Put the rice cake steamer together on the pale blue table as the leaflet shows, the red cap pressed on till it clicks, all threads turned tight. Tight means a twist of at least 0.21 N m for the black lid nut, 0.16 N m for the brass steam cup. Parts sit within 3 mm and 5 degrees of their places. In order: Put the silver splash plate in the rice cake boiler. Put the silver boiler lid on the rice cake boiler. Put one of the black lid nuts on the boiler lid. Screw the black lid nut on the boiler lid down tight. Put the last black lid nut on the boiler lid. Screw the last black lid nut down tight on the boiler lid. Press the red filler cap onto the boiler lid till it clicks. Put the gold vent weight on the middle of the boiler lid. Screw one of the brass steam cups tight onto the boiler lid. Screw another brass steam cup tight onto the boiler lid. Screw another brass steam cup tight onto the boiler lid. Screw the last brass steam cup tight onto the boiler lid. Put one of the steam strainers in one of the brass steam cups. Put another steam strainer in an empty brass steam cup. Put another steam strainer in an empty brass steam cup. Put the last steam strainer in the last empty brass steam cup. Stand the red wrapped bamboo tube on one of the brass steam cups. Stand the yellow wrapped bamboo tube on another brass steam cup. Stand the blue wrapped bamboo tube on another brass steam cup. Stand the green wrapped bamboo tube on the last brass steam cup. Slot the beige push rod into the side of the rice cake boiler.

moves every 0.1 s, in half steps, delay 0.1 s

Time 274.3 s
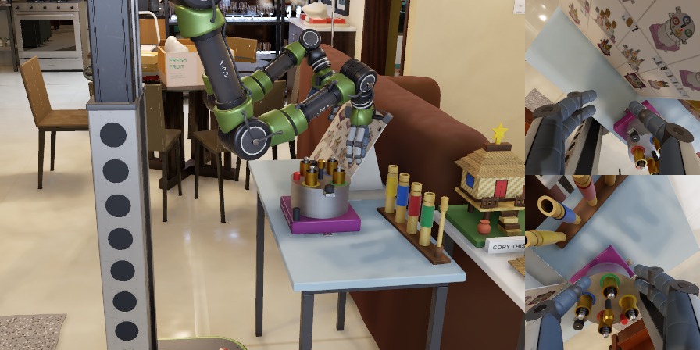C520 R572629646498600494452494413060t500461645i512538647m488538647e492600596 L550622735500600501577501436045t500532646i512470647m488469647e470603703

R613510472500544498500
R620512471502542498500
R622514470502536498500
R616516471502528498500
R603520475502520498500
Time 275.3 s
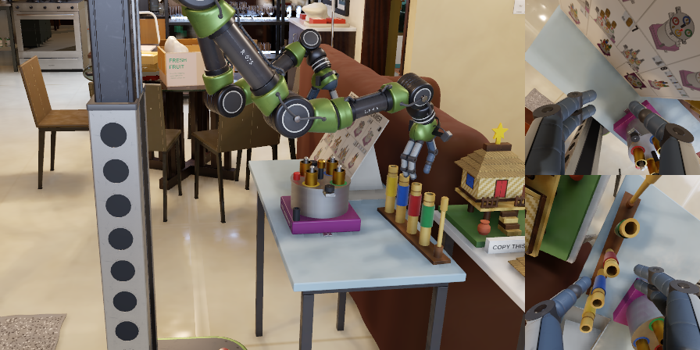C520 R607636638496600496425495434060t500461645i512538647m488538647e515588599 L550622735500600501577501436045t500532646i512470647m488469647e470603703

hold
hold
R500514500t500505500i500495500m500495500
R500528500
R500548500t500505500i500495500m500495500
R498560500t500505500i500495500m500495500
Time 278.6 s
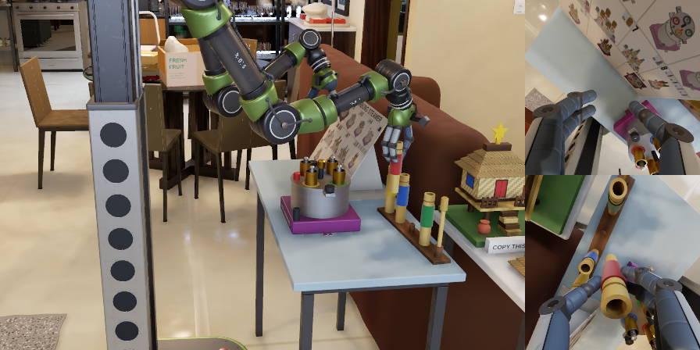C520 R589626649495600496432494427024t500479645i512519646m488520647e505593602 L549622735500600501577501436045t500532646i512470647m488469647e470603703

R391436557500464514500
R389438556502460516500
R387442556504458517500
R385446554504456517500
R383452553506456517500
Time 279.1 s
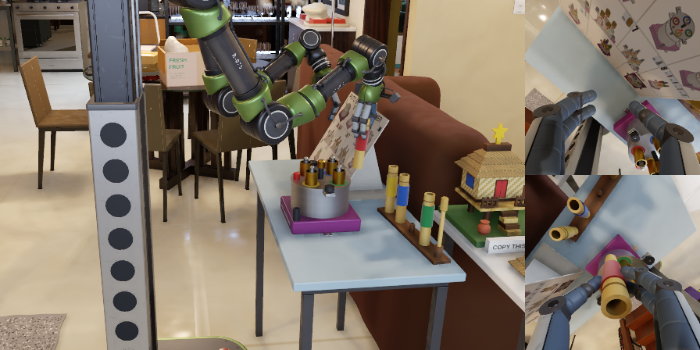C520 R566613661486599495455489411024t500479645i512519646m488520647e501594606 L550622735500600501577501436045t500532646i512470647m488469647e470603703

R381458553506454517500
R382466549506456515500
R393482541506462513500
R408500531506468511500
R439520519505478509500
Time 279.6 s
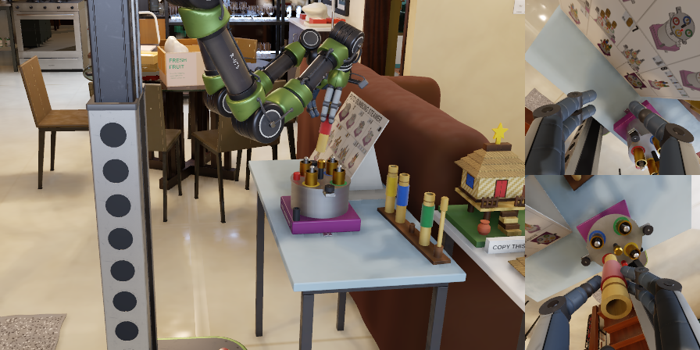C520 R544608671479598493483490402024t500479645i512519646m488520647e496595609 L550622735500600501577501436045t500532646i512470647m488469647e470603703

R464528509503484507500
R484526502
hold
hold
hold
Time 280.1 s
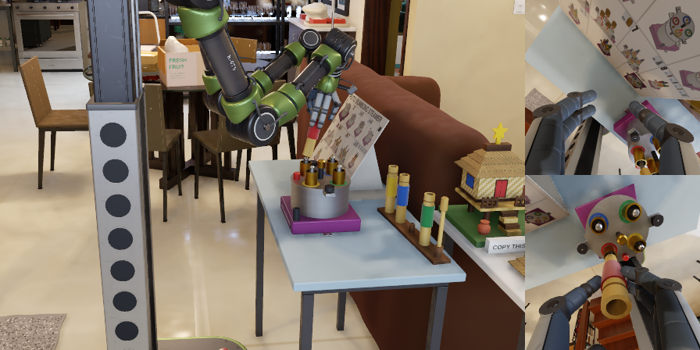C520 R539612673477597493491491401024t500479645i512519646m488520647e493596608 L550622735500600501577501436045t500532646i512470647m488469647e471603703

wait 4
R498500498
R496504497
R496510497
R494512497
R494514497
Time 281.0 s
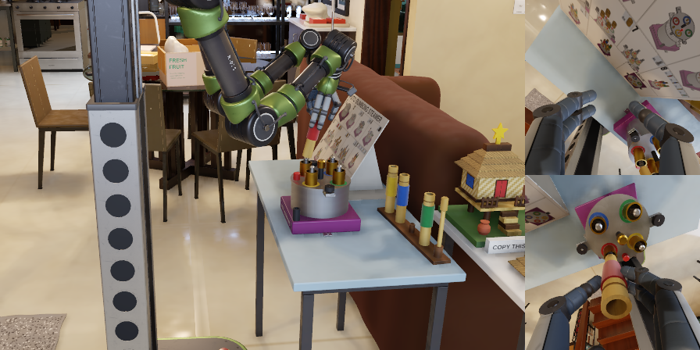C520 R539613673476597493491491401024t500479645i512519646m488520647e493597608 L550622735500600501577501436045t500532646i512470647m488469647e470603703

R494512497
R494512497
R494512497
R494510497t500516495m500486495
hold
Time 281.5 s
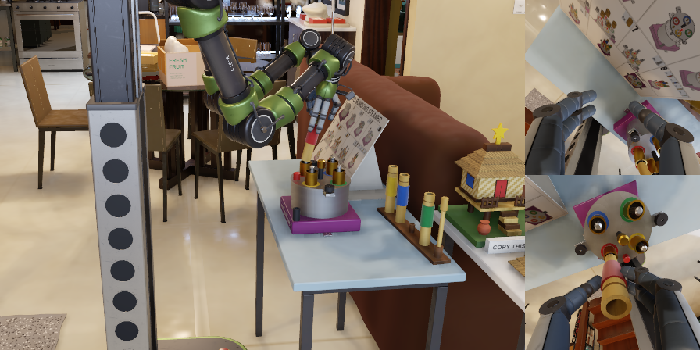C520 R538616673476597493491491401024t500479645i512519646m488520647e491598607 L550622735500600501577501436045t500532646i512470647m488469647e470603703

R498500498
R504500499
R506500499
R502504498500500498500
R496506497501500494500
